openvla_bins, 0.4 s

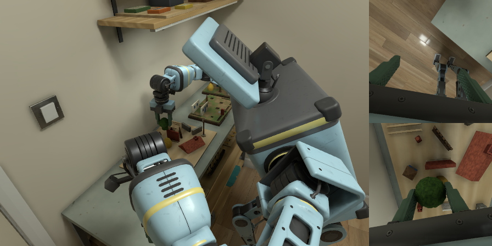R -100 -2 1100, 4 83 56, 94 16 -30, 52. L -67 230 555, 5 83 55, 9 -56 83, 110. Base. Camera 741, -4 -83 -56

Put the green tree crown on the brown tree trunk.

168 91 178 127 133 132 88 128 128 128 128 128 128 255 128 128 128
